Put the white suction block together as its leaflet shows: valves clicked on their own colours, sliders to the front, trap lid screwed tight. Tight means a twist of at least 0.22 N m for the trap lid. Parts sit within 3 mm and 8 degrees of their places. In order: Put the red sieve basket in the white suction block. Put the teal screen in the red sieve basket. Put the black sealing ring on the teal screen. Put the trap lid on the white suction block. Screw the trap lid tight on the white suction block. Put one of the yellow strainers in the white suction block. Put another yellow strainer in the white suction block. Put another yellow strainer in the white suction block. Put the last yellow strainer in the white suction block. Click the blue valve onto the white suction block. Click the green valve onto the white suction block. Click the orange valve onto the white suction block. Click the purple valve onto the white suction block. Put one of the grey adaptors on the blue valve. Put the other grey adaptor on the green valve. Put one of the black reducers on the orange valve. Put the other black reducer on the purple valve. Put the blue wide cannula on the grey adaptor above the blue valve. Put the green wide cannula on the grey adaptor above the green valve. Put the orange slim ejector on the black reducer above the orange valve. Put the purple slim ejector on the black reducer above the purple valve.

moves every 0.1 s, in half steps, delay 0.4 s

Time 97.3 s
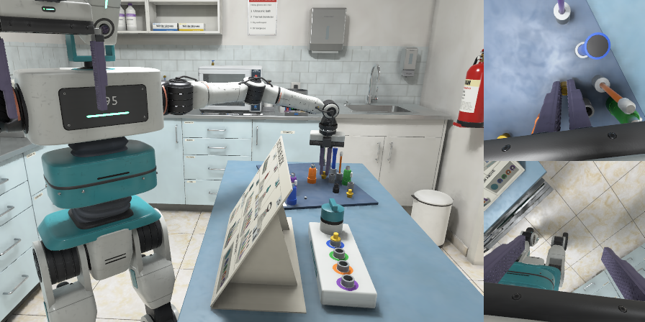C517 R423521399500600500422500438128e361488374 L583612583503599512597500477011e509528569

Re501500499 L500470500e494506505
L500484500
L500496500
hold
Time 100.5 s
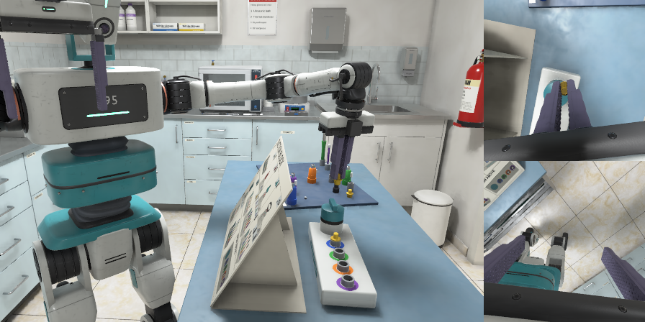C517 R423521399500600500422500438128e361488374 L563574465496599512595500530011e529521520

L484514412499490499500
L490528436500492500500
L494538462500494500500
L497540476
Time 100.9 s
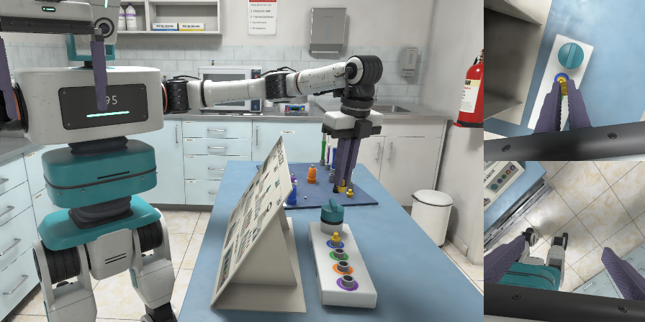C517 R423521399500600500422500438128e361488374 L560571443495599511592500540011e527518499

L498542486499498499500
L499542490
L499542493
L499542496
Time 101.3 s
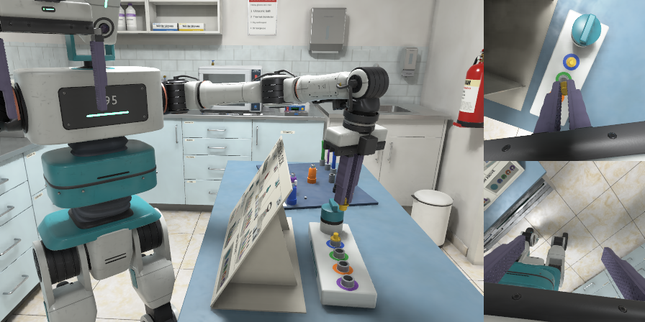C517 R423521399500600500422500438128e361488374 L558578432494599512590500544011e524521489

L501544499
L501544501
L500542500
L500540500
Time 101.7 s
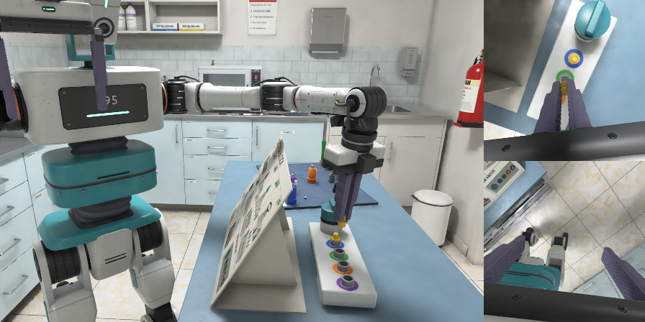C517 R423521399500600500422500438128e361488374 L557588430495599511590500544011e524525488

L500534500
L500520500
hold
hold
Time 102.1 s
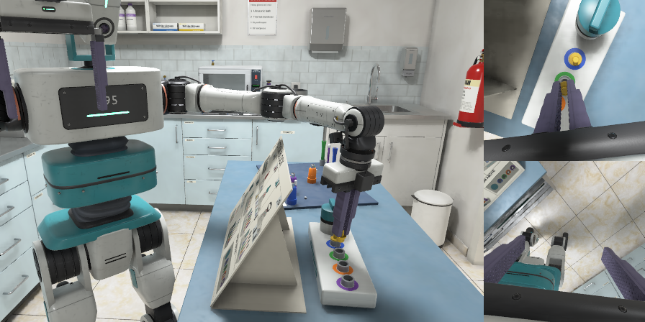C517 R423521399500600500422500438128e361488374 L558597431495599511590500544011e524530488

hold
Le500488500
hold
Re497498500 Le500480497
Re497500503 Le499478496
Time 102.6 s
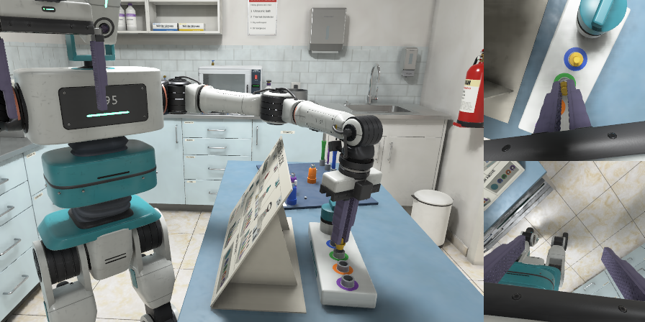C517 R423521399500600500422500438128e361488374 L558600431495599511590500544011e524531488

hold
hold
L500500500
hold
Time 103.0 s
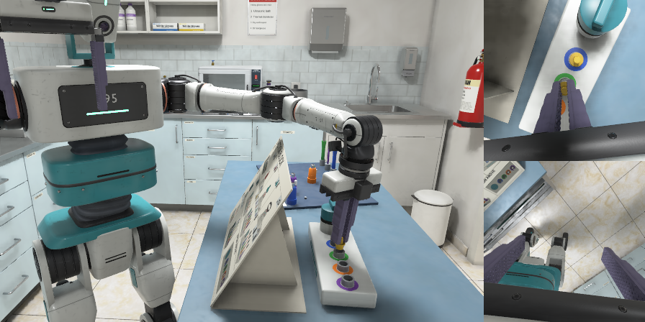C517 R423521399500600500422500438128e360488374 L558600431495599511590499544011e524527488

hold
L500504500
L500506500
L500508500
L500508500
L500506500
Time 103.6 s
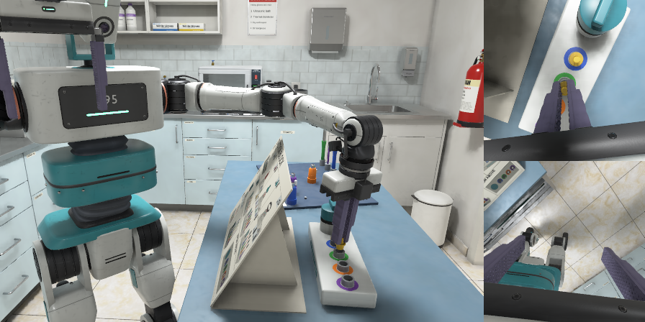C517 R423521399500600500422500438128e360487374 L558600430495599511590500544011e524527488

L500504500
L500508500
L500514500
L500514500
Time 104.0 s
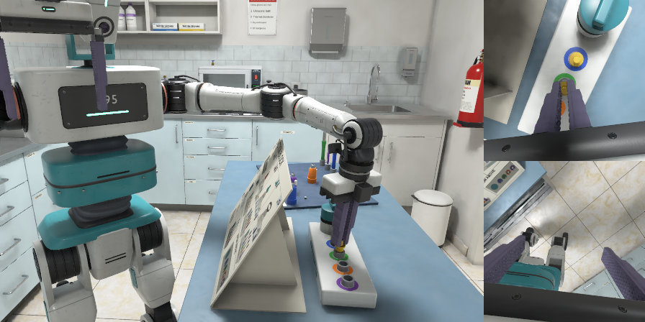C517 R423521399500600500422500438128e360487374 L558601430495599511590500544011e524527488

L500512500
L500508500
hold
hold
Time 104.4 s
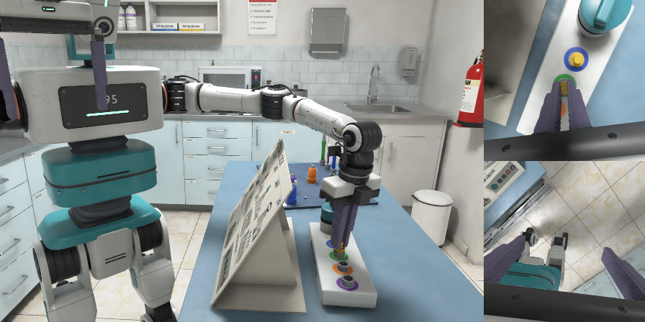C517 R423521399500600500422500438128e360487374 L557604430495599511590500544011e523528488

L500506500500500500519
hold
hold
hold
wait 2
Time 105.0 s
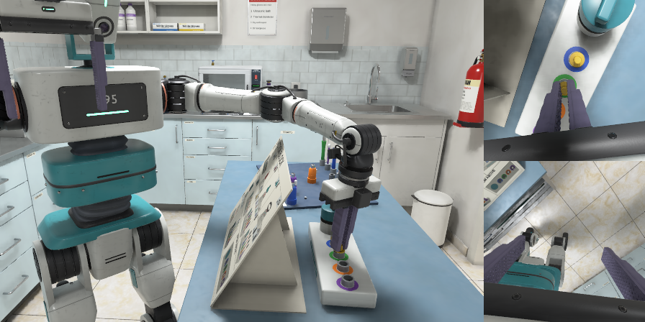C517 R422521399500600500422500438128e360487374 L558604430495599511590500544011e523529487

L500494500
L500472500
L500446503
L500420508
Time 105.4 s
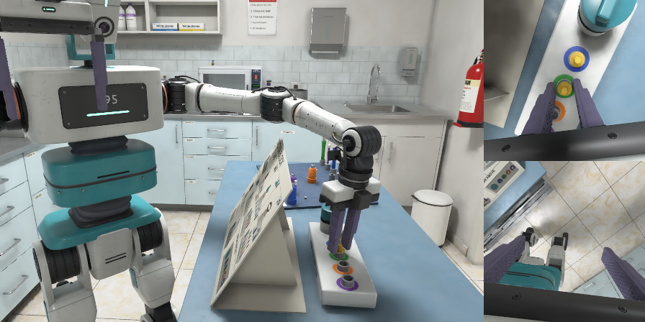C517 R423521399500600500422500438128e360487374 L558605430495599511590500544030e523529487

L496406522
L497418552e515454563
L495442583499500501500
L493472602497500500500
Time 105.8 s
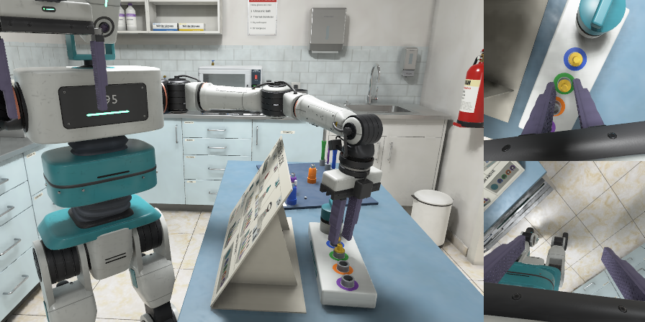C517 R423521399500600500422500438128e360487374 L558594431495599511590500544030e524524490

L492494609
L491506611499498501500
L493508610499498501500
L494508612499500501500
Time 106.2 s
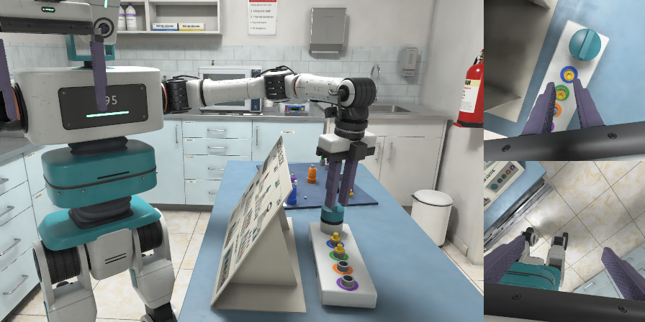C517 R423521399500600500422500438128e361488374 L556581447496600509590499544030e528517509

L493508613500500500500
L491508611500500500500
L493506610497500500500
L493506610
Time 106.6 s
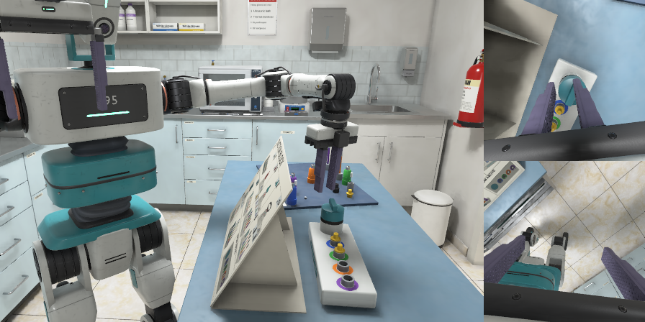C517 R423521399500600500422500438128e360488374 L555582471497600507589500545030e526520535

L493508610500500500500
L492508609500500500500
L493506610499500499500
L493506610e435532565
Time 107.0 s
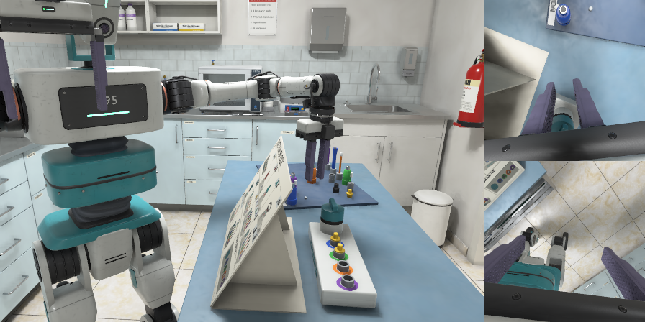C517 R423521399500600500422500438128e360488374 L553583496497600505589500545030e517525557

L493508610500500500500
L492510609499500501500
L492508609497500500500e427498551
L492506609e430480545
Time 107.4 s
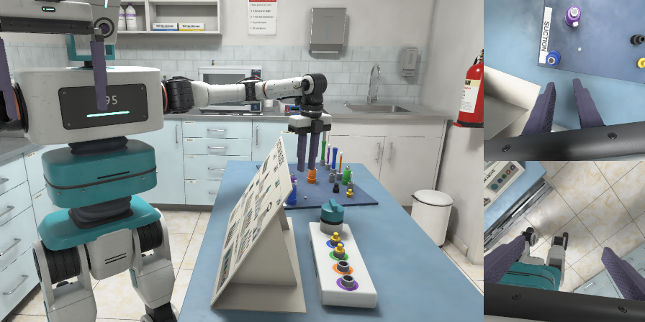C517 R423521399500600500422500438128e360488374 L551585520499600504589500545030e504531573

L493506610499500499500e436472537
L494512606
L495520597
L494530576499500499500
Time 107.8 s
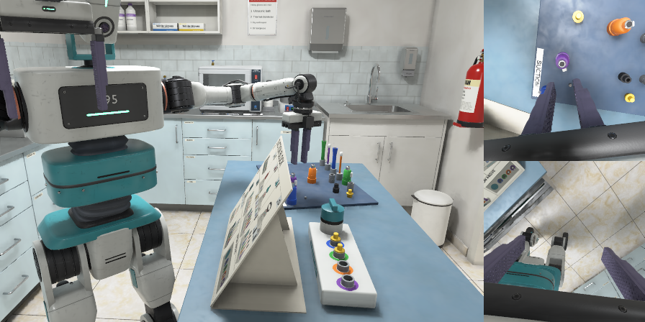C517 R423521399500600500422500438128e360487374 L549587544499600501590501544030e488532584

L497538552
L499546531
L499550517e491510502
L500546508e497516500
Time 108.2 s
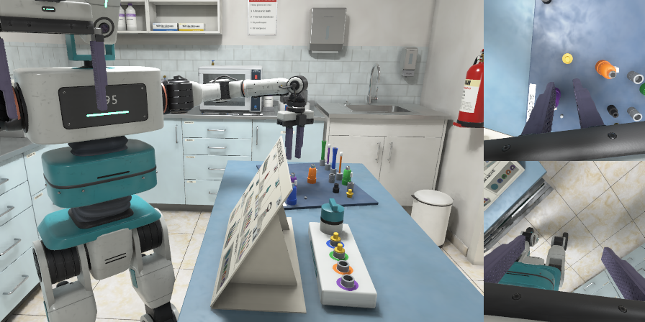C517 R423521399500600500422500438128e360488374 L547591565500600500590501544030e477530589

L500540503
L500524500
hold
hold
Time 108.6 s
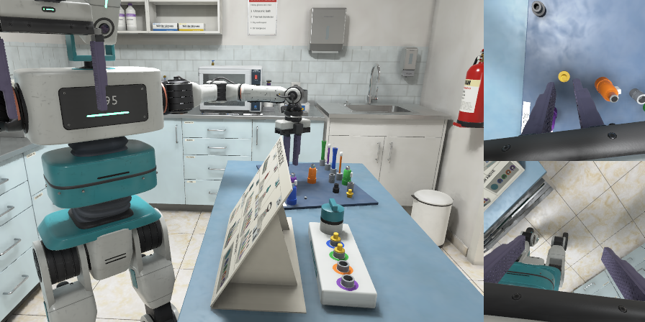C517 R423521399500600500422500438128e361488374 L547601569500600500590500544030e475532590

L499514499
L499530499
L499534499
L501528499
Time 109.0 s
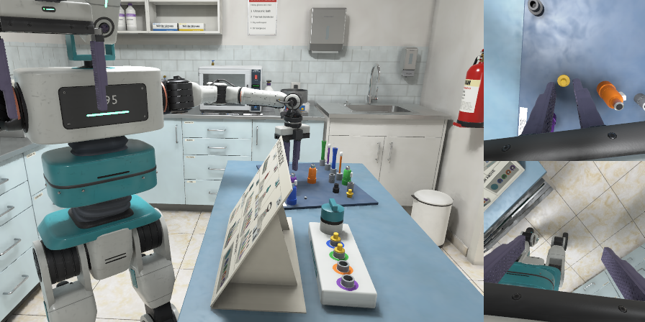C517 R423521399500600500422500438128e360488374 L547604569500600500590500544030e475533590

L500520500
L500512500
L500506500
hold
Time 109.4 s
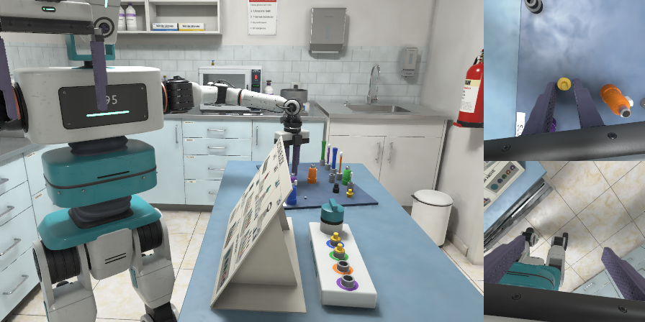C517 R423521399500600500422500438128e360488374 L547611569500600500590500544030e475533590

hold
L500500500500500500470
hold
hold
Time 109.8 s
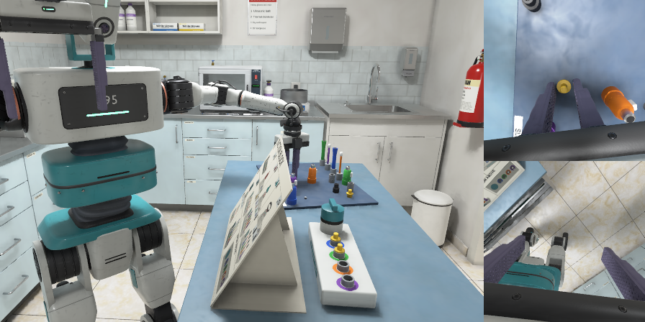C517 R423521399500600500422500438128e360488374 L547613569500600500590500544030e476534590

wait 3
L500498500
L500484500
L500468500e496502501
L500464500
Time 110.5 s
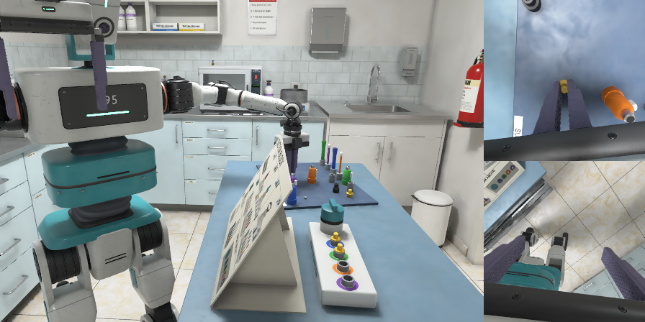C517 R423521399500600500422500438128e360488374 L547613569500600500590500544011e476534590

L500472500
L500484500
L500494500
hold
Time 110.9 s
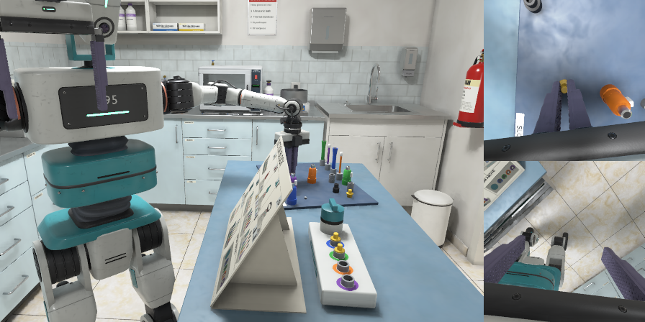C517 R423521399500600500422500438128e360488374 L547608569500600500590500544011e475534590

hold
L511490485
L525480466
L543480441
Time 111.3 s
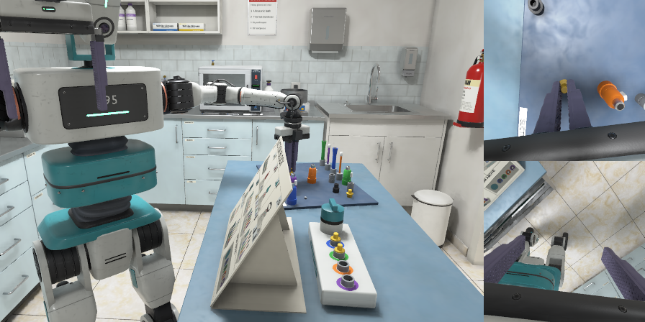C517 R423521399500600500422500438128e360488374 L547605569500600500590500544011e475533590

L557486423e569498469
L563490415e581498458
L563492412e577494453
L560492409e574492448
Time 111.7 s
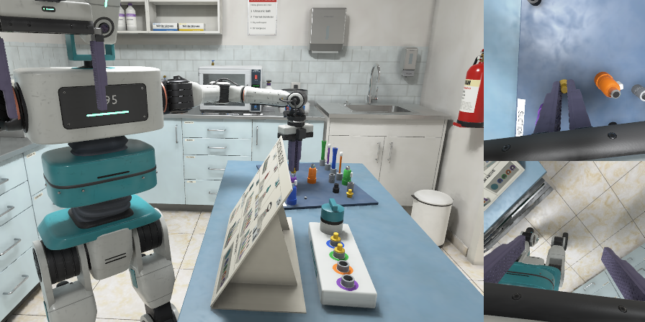C517 R422521399500600500422500438128e360488374 L552602562500600500590500545011e482531587

L557492409
L556492407
L552494406
L548492404
